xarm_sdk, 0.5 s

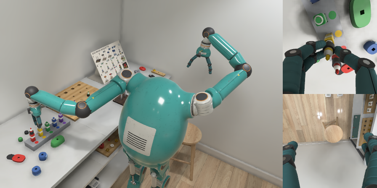R 361 -89 1233, 0 0 -100, 0 100 0, 126, tips 0 -75 146, 12 74 147, -12 74 147. L -394 587 910, 3 2 -100, -39 -92 -3, 14, tips 0 16 145, 12 -16 146, -12 -15 146. Base. Camera -1047 -434 1896, 74 39 -55, 52 -85 9
right.set_servo_cartesian([361.3, -89.4, 1233.0, 179.9, 0.0, 179.9])
right.set_gripper_position(850)
right.move_thumb(0.0, -74.9, 145.6)
right.move_index(11.5, 73.6, 146.7)
right.move_middle(-11.5, 73.6, 146.7)
left.set_servo_cartesian([-394.2, 587.3, 910.0, -178.3, -1.3, -22.8])
left.set_gripper_position(95)
left.move_thumb(0.0, 15.9, 144.7)
left.move_index(11.5, -15.6, 146.0)
left.move_middle(-11.5, -15.1, 146.1)
base.move(0.0, 0.0, 0.0)

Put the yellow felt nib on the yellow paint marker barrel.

left.set_servo_cartesian([-392.8, 587.2, 901.1, -176.7, 0.5, -22.8])
left.set_gripper_position(2)
left.move_thumb(0.0, 4.0, 140.0)
left.move_index(11.5, -6.6, 143.0)
left.move_middle(-11.5, -6.8, 143.1)
base.move(0.1, 0.0, 0.0)
